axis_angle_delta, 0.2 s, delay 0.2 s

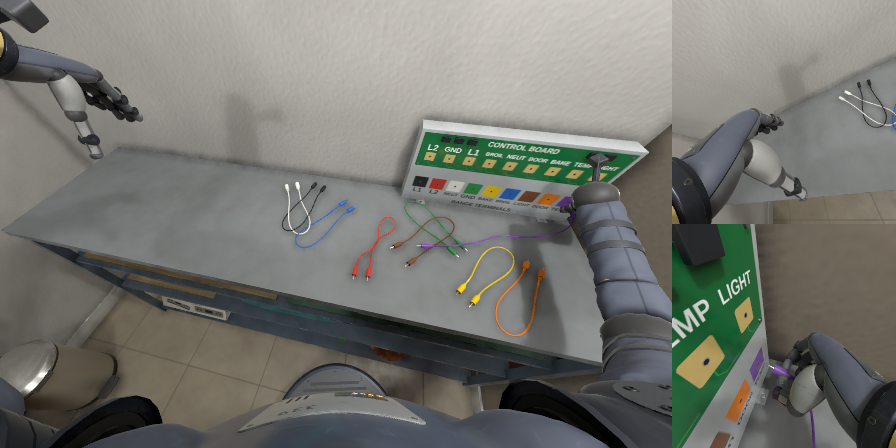R 549 -727 80, 52 -16 -84, -29 -96 0, 1, tips 19 34 106, 19 56 109, 6 45 63, -10 44 56, -22 42 51. L 507 366 388, 0 0 -100, -100 0 0, 96, tips 15 12 123, 21 -106 124, 4 -106 125, -13 -107 122, -28 -104 102. Base. Head -2 52. Camera 126 -3 596, 62 -2 -79, -3 -100 0

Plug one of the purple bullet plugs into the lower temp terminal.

right position: 0.2 -0.3 -0.5; rotation: -0.71 -0.37 0.60 0.2; gripper: 0.0; thumb: 0.0 1.6 -1.0; index: 0.4 -1.7 -1.2; middle: 0.0 0.1 -0.2; ring: 0.0 0.0 -0.2; little: 0.0 0.0 -0.1
left position: 0.0 0.0 0.0
